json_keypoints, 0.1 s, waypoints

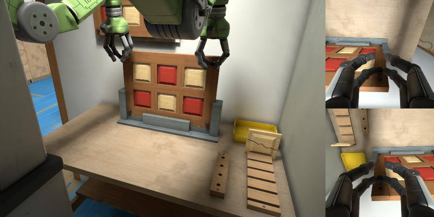R 503 -245 319, 12 0 -99, 0 100 0, 20, tips 19 -18 147, 18 18 146, -18 13 144, -18 -13 145. L 506 113 319, 13 0 -99, 0 100 0, 20, tips 18 18 147, 18 -18 146, -18 -13 145, -18 14 145. Base. Camera -221 -331 470, 86 31 -41, 34 -94 1
{"right": {"points": [488.8, -245.0, 438.2, 503.2, -265.4, 319.1, 503.3, -225.0, 319.0], "thumb": [18.7, -18.4, 146.7], "index": [18.4, 18.0, 146.5], "middle": [-18.4, 13.2, 144.4], "ring": [-18.4, -13.2, 144.6]}, "left": {"points": [490.9, 113.1, 438.0, 505.9, 132.5, 318.9, 505.9, 92.6, 319.0], "thumb": [18.4, 18.2, 146.6], "index": [18.4, -17.7, 146.4], "middle": [-18.4, -13.4, 145.4], "ring": [-18.4, 13.5, 145.5]}, "base": [0.0, 0.0, 0.000]}

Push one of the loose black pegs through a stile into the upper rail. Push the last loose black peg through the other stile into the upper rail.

{"right": {"points": [490.5, -246.3, 436.0, 506.9, -265.2, 317.0, 507.0, -226.0, 317.2], "thumb": [18.7, -18.3, 146.8], "index": [18.4, 17.6, 146.8], "middle": [-18.4, -0.6, 138.1], "ring": [-18.4, 0.7, 138.2]}, "left": {"points": [492.8, 113.9, 435.7, 510.1, 134.4, 317.0, 509.4, 93.8, 316.9], "thumb": [18.4, 18.4, 146.7], "index": [18.4, -18.1, 147.0], "middle": [-18.4, -1.0, 140.6], "ring": [-18.4, 1.1, 140.6]}, "base": [0.3, 0.0, 0.000]}
